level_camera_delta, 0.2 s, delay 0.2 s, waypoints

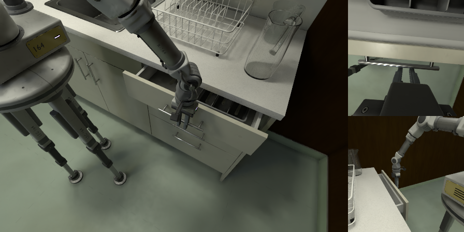R 49 585 374, -1 100 -1, 87 0 -50, 18. Camera 618, 2 82 58, 100 -3 0

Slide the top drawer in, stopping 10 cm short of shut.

R516500528500499499500
